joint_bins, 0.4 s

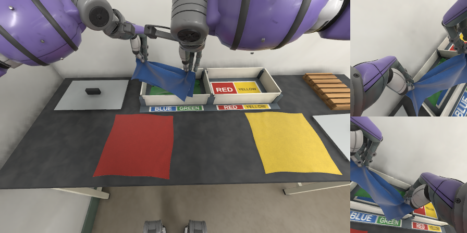R joints 130 25 -100 105 58 -86 96, 566 -40 198, 7 -2 -100, 97 -23 7, 0, tips 17 44 123, 22 52 126, 6 50 124, -13 47 122. L joints 110 42 -75 95 62 -61 33, 632 116 197, 11 -5 -99, -92 37 -12, 0, tips 17 -35 124, 21 -50 126, 4 -46 125, -13 -47 122. Torso joints 401. Base. Head 0 54. Camera 169 0 471, 58 0 -81, 0 -100 0

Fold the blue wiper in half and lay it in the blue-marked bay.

129 143 126 117 135 160 84 0 128 128 128 128 128 128 128 128 128 128 128 128 129 120 126 136 106 110 167 0 128 128 128 128 128 128 128 128 128 128 128 128 128 128 128 128 128 128
